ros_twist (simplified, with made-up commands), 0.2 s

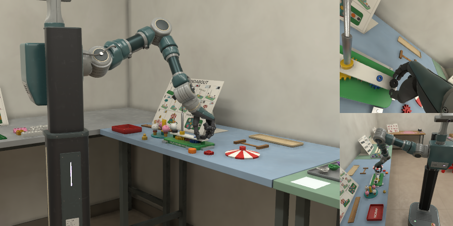R -29 -605 56, 1 -1 -100, 7 -100 1, 33, tips 15 23 124, 23 71 125, 6 71 125, -10 40 66, -22 39 60. Base. Camera -1556 307 424, 89 -44 -15, -44 -90 0

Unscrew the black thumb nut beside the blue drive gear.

twist: {linear: {x: 0.000, y: -0.003, z: -0.005}, angular: {x: 0.01, y: -0.01, z: -0.03}}
gripper: {position: 0.033}
thumb: {thumb_x: 0.000, thumb_y: 0.000, thumb_z: 0.000}
index: {index_x: 0.000, index_y: 0.000, index_z: 0.000}
middle: {middle_x: 0.000, middle_y: 0.000, middle_z: 0.000}
ring: {ring_x: 0.000, ring_y: 0.000, ring_z: 0.000}
little: {little_x: 0.000, little_y: 0.000, little_z: 0.000}
cmd_vel: {linear: {x: 0.000, y: 0.000}, angular: {z: 0.00}}
